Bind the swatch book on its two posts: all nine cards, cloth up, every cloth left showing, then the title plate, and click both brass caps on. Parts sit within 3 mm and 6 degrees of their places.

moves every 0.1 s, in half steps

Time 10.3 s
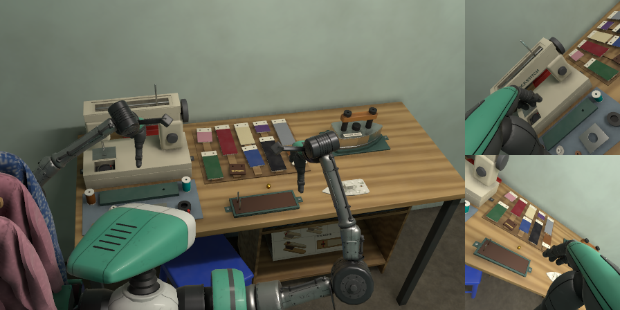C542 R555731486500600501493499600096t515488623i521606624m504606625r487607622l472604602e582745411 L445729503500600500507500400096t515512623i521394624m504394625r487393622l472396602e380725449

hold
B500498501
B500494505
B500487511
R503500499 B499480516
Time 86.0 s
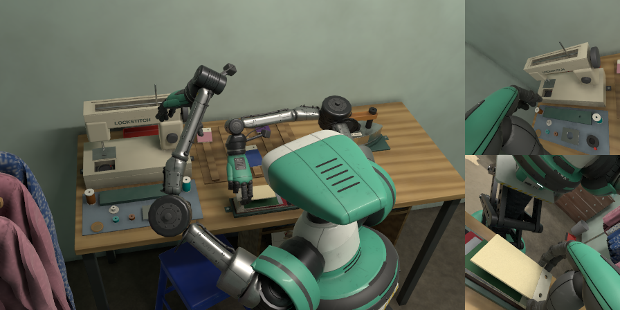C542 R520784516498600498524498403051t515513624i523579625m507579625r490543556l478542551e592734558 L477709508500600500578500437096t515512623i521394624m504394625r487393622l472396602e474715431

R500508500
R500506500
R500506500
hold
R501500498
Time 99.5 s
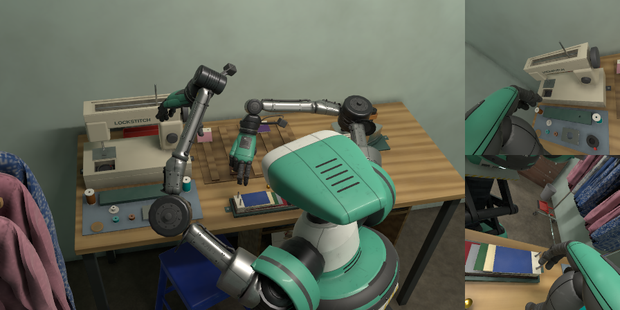C542 R523777533498600499470499405062t515509624i523586625m506586625r490540566l478539560e610734558 L477709508500600500578500437096t515512623i521394624m504394625r487393622l472396602e474715431

R508500555502550501500e556504493
R508500547502544501500e540500492
R507498535502532501500
R505498522500520500500
R502500508500510500500
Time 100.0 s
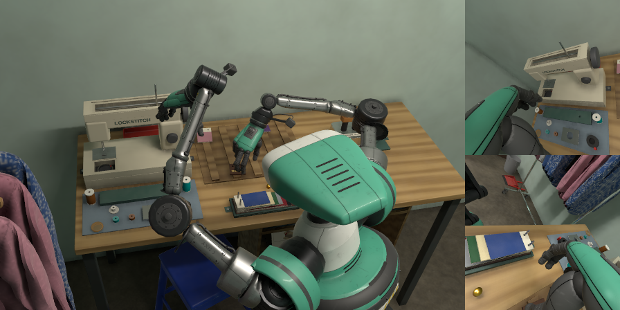C542 R525777544497600500439499421064t515508624i524587625m506587625r490540566l478539560e621735556 L477708508500600500578500437096t515512623i521394624m504394625r487393622l472396602e474715431

R501500503
hold
hold
B500499499
B496495489
B491487472
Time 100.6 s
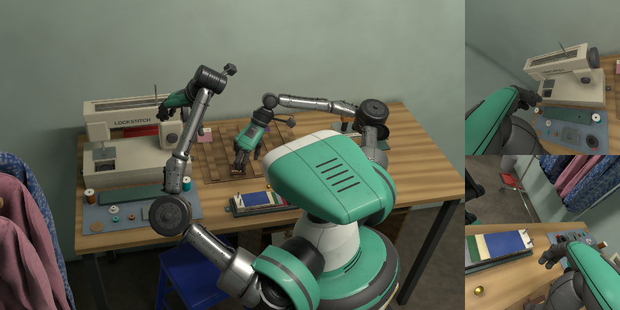C542 R526777545498600501437499422064t515508624i524587625m506587625r490540566l478539560e623735556 L477709509500600500577500436096t515512623i521394624m504394625r487393622l472396602e475715432

B484478455
B481473445
B480473444
B484478453
B490487471
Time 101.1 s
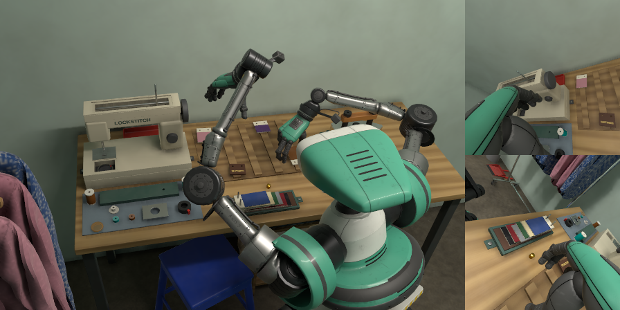C542 R565777558497600501424498435064t515508624i524587625m506587625r490540566l478539560e661735551 L511708532499600500564500423096t515512623i521394624m504394625r487393622l472396602e493715456

hold
hold
hold
hold
hold
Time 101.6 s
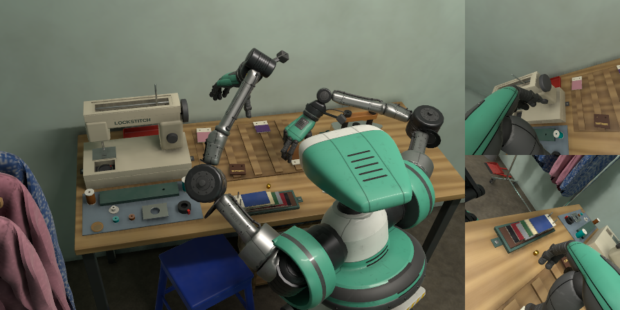C542 R566777558498600501423499436064t515508624i524587625m506587625r490540566l478539560e664735550 L512709533500600500563500422096t515512623i521394624m504394625r487393622l472396602e494715458

hold
hold
hold
hold
hold
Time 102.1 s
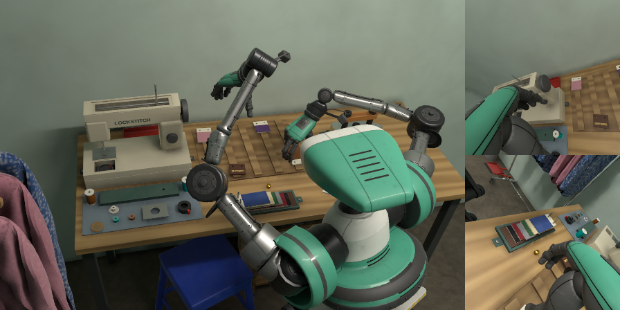C542 R567777558498600501423499436064t515508624i524587625m506587625r490540566l478539560e664735550 L513709533500600500563500422096t515512623i521394624m504394625r487393622l472396602e494715458

R503498507500506500500
R508500514500516500500
R513504529502528501500
R518508539502540501500
R520518543499544502500
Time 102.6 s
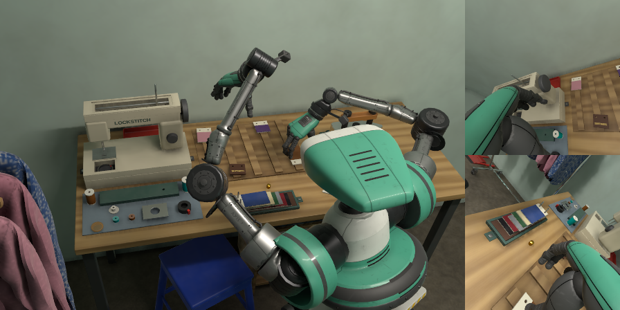C542 R570778564497600502412499452064t515508624i524587625m506587625r490540566l478539560e668736548 L513709533500600500563500422096t515512623i521394624m504394625r487393622l472396602e494715458

R519526542499542502500
R513528532502534501500
R509522520502522501500
R505512508502510501500
hold
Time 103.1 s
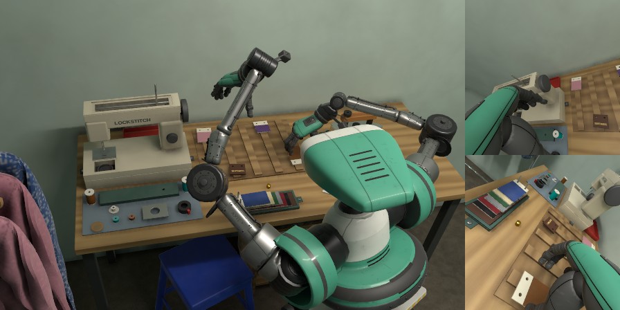C542 R573784571497600503403497476064t515508624i524587625m506587625r490540566l478539560e673739545 L513709533500600500563500422096t515512623i521394624m504394625r487393622l472396602e494715458

R500498500
hold
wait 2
R500512500
R500528500
R502544501
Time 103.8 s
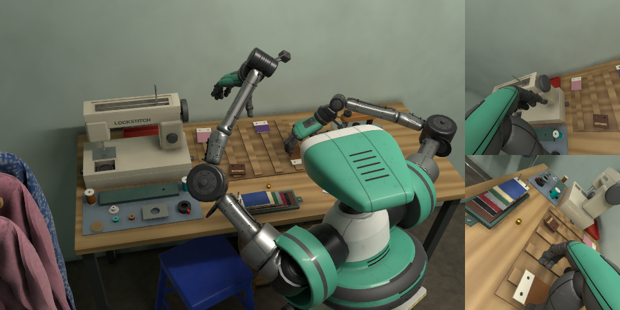C542 R573786571497600503403497476064t515508624i524587625m506587625r490540566l478539560e673740545 L513708533500600500563500422096t515512623i521394624m504394625r487393622l472396602e494715458

R502550501
R502542501
R500528500
R500516500
R500508500
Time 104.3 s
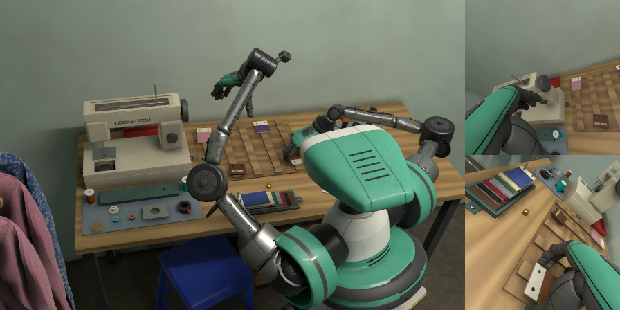C542 R573796572497600503403498476064t515508624i524587625m506587625r490540566l478539560e673742545 L513709533500600500563500422096t515512623i521394624m504394625r487393622l472396602e494715458

hold
hold
Rt500503500i500498500m500497500
Rt500508500i500492500m500492500
Rt500512500i500488500m500488500
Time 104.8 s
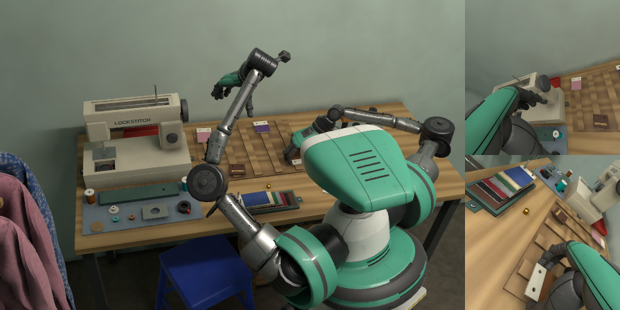C542 R573796572497600503403498476054t515512625i524582626m506582625r490540566l478539560e673742545 L513709533500600500563500422096t515512623i521394624m504394625r487393622l472396602e494715458

Rt500502500i500499500m500499500
Rt500507499i500499499m500498499r500500499l501500498
Rt501515498i499497499m500496498r500500497l501500497
Rt501517497i499493499m500492498
Rt501515498i499492500r500500497l501500497
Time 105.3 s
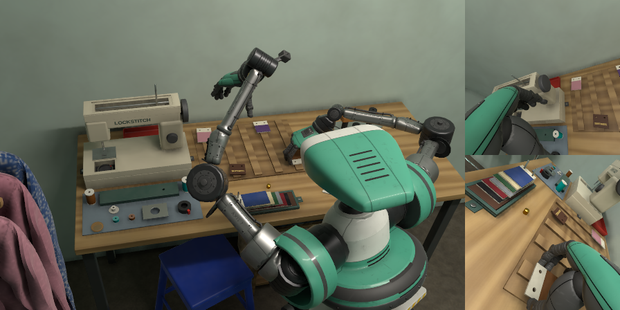C542 R573796572497600503403498476051t515515624i523581625m506581625r490540563l479539557e673742545 L513709533500600500563500422096t515512623i521394624m504394625r487393622l472396602e494715458

Rt501517497i500490499m500489498r500500497
Rl501500498
Rr500500497l500500498
Rl500500498
R498494499
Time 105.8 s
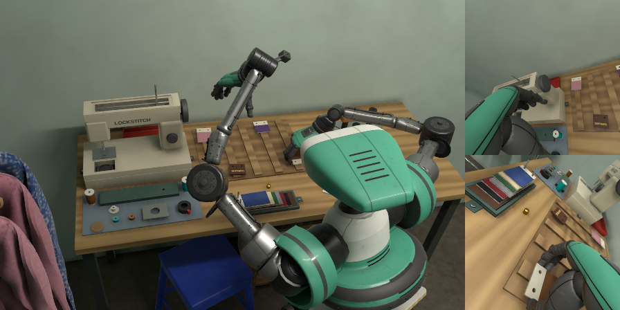C542 R573796572497600503403498476051t515514624i524580625m507580625r490539559l479539554e673742545 L513709533500600500563500422096t515512623i521394624m504394625r487393622l472396602e494715458

R498484496500502500500r500501498l500501498
R490470489500510500500
R480458478500520500500
R463448461500534500500r499501499l500501499e495478504
R450444448500544500500e487474506
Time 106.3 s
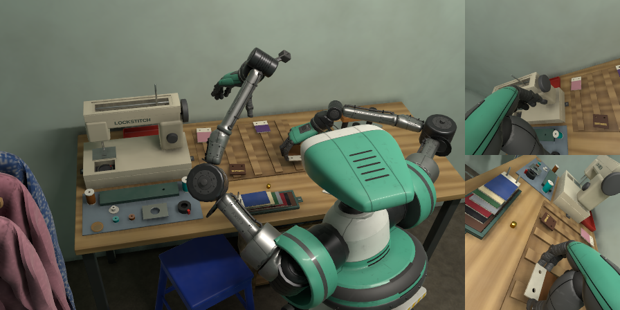C542 R567786566498600504400498494051t515514624i524580625m507580625r490541557l478541552e673740545 L513709533500600500563500422096t515512623i521394624m504394625r487393622l472396602e494715458

R442446438500552500500
R438458433500558500500r500502499l500501499
R434470431500560500500
R434484431500560500500
R436494432500560500500
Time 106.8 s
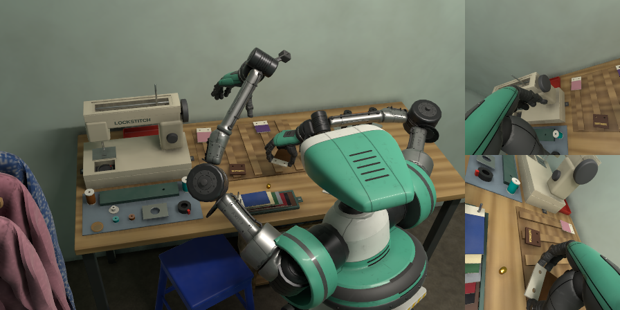C542 R551778549500600505410498544051t515514624i524580625m507580625r490543556l478542551e660730551 L513709533500600500563500422096t515512623i521394624m504394625r487393622l472396602e494715458

R436500432499560502500e378444523
R435502434499560502500e363442512
R435502434500560500500e348450498
R436504432500560500500e345464484
R436502432500558500500e349470467
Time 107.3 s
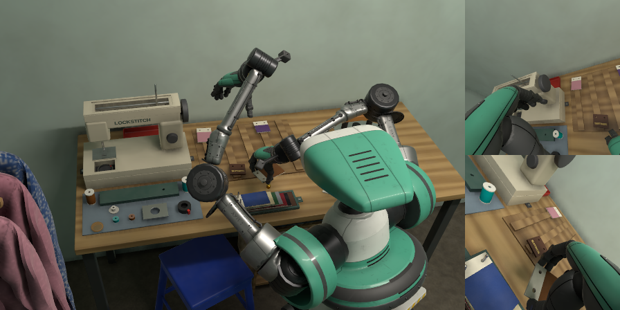C542 R534779531502600504446497584051t515514624i524580625m507580625r490543556l478542551e623718553 L513709533500600500563500422096t515512623i521394624m504394625r487393622l472396602e494715458

R440502437500554500500e362480457
R448500444500548500500e383492453
R463502458500534500500e417498460
R476502474500522500500
R489500488
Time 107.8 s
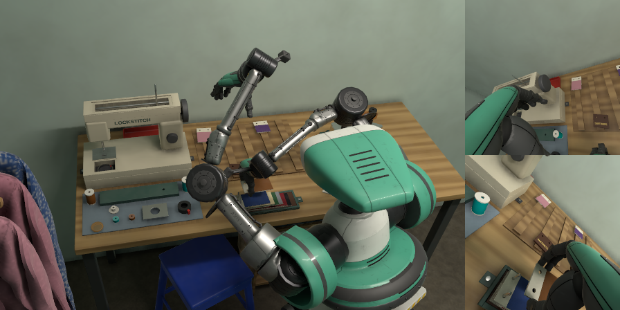C542 R524780520503600503477497597051t515514624i524580625m507580625r490543556l478542551e597715543 L513709533500600500563500422096t515512623i521394624m504394625r487393622l472396602e494715458

hold
R501498498500500500500
hold
R500500500
hold
R491504492500502500500
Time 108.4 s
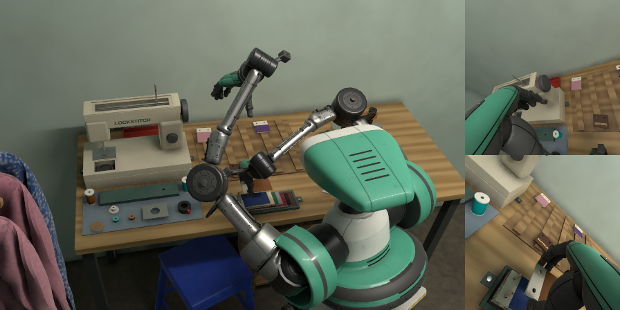C542 R523780520503600503477497597051t515514624i524580625m507580625r490543556l478542551e596715542 L513709533500600500563500422096t515512623i521394624m504394625r487393622l472396602e494715458

R483508482
R479510477499502497500
R479510480499502497500
R487510487
R496508495
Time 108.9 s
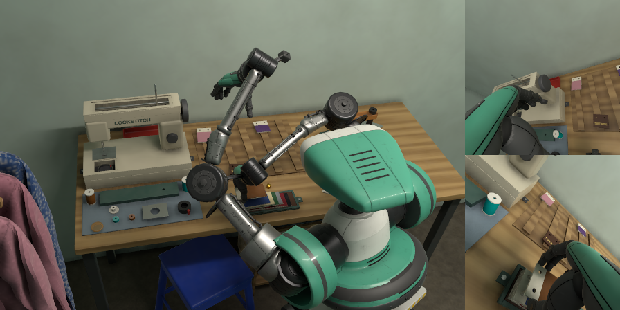C542 R519782515505600503479498598051t515514624i524580625m507580625r490543556l478542551e590717539 L513709533500600500563500422096t515512623i521394624m504394625r487393622l472396602e494715458

R501508498
R500508500
R500510500
R500508500
R501508498
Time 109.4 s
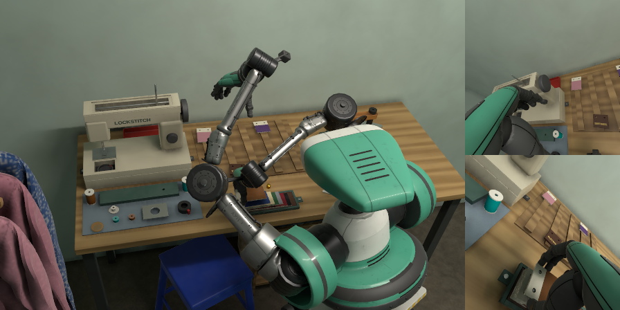C542 R519785515505600503479498598051t515514624i524580625m507580625r490543556l478542551e589718539 L513709533500600500563500422096t515512623i521394624m504394625r487393622l472396602e494715458

hold
R502502501
hold
R500500500
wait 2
R501506498500502500500
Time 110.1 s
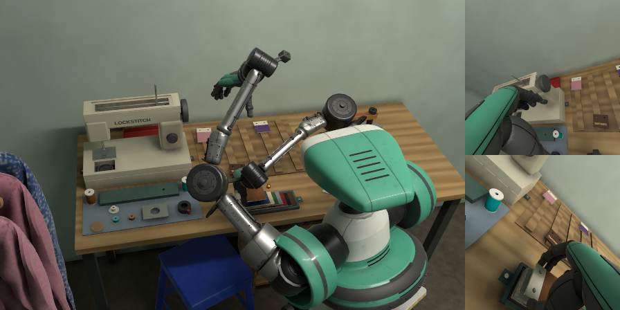C542 R519786515505600503479498598051t515514624i524580625m507580625r490543556l478542551e589719539 L513709533500600500563500422096t515512623i521394624m504394625r487393622l472396602e494715458

R501514498
R500520500
R500518500
R501512498
R501508498t501514499i499494500m499493499
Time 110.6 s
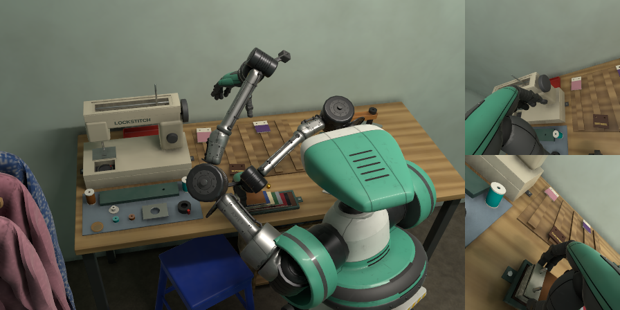C542 R519790515505600503479498598051t515514624i524580625m507580625r490543556l478542551e588721539 L513709533500600500563500422096t515512623i521394624m504394625r487393622l472396602e494715458

Rt500505500i500498500m500498500
R500502500t500499500i500501500m500501500
R500502500t500499500i500501500
Rt500498500i500502500m500501500
Rt500498500i500502500m500502500
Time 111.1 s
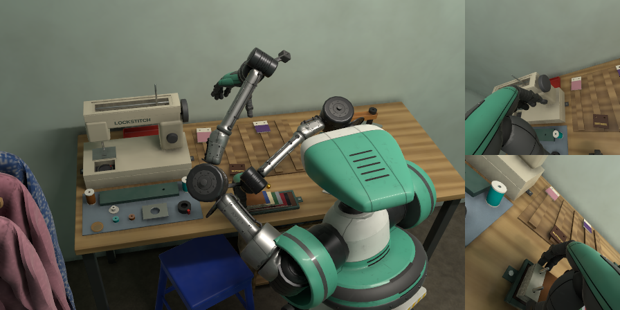C542 R519791515505600503479498598055t515512624i524582625m506582625r490543556l478542551e588721539 L513709533500600500563500422096t515512623i521394624m504394625r487393622l472396602e494715458

Rt500494500i500505500m500506500r500499501l500499501
Rr500499504
Rm500503500l501498505
R500496500r500499507l501499503
R500488500l501499506e499490494
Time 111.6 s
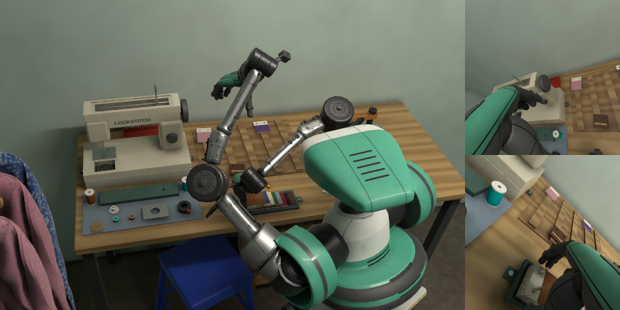C542 R519790515505600503479498598066t515506624i524587625m506587625r490541562l479540555e588721539 L513709533500600500563500422096t515512623i521394624m504394625r487393622l472396602e494715458

R502476501r500499505e505482496
R504458505501498498500r500500502l500499504
R509444512501494498500r500500501
R518448535500484500500
R531460557500476500500t500501500i500499500
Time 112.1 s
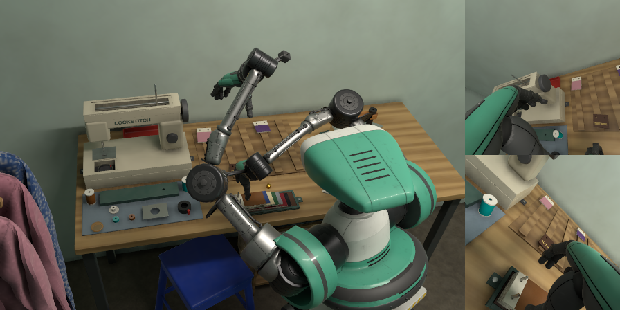C542 R522779520505600504472498596066t515506624i524587625m506587625r490540566l478539559e594716541 L513708533500600500563500422096t515512623i521394624m504394625r487393622l472396602e494715458

R535476564500474500500m500499500
R535490562500476500500e578496534
R531498559503476499500
R532498558503476499500
R532496558500476500500
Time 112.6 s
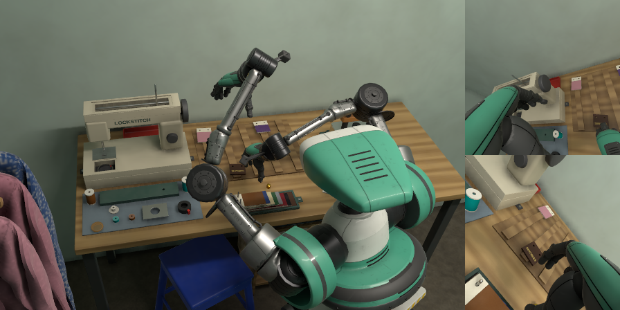C542 R530777537504600506451497587065t515507624i524586625m506587625r490540566l478539560e614716550 L513709533500600500563500422096t515512623i521394624m504394625r487393622l472396602e494715458

R532498558500476500500
R531500559500476500500e576512514
R531500559503476499500
R531498559502476501500
R534502559500478500500
